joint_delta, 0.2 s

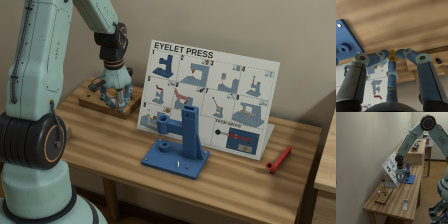R joints 1 24 116 1 32 -36, 424 -2 902, 1 1 -100, 82 57 1, 17, tips 0 -15 147, 15 9 146, -15 9 146. Torso joints 279. Base. Camera -676 -530 1748, 77 26 -59, 29 -96 -4

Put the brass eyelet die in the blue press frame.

R554497538507470524485t500511495i488492493m513492493 B500500500
